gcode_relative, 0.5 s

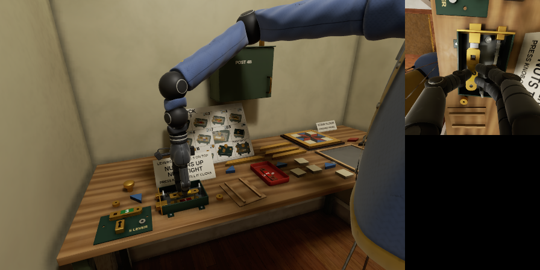R 646 37 65, -5 3 -100, 86 -51 -5, 6, tips 0 -13 176, 15 15 178, -15 15 178. Base. Camera 160 427 484, 66 -68 -34, -73 -68 -5

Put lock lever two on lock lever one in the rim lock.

G91 G1 X-0.5 Y-0.1 Z-6.6 A0.0 B0.0 C0.0 S0.0
M100 (thumb) 0.0 3.1 -3.0
M100 (index) 0.0 -3.0 -2.0
M100 (middle) 0.0 -3.0 -1.9
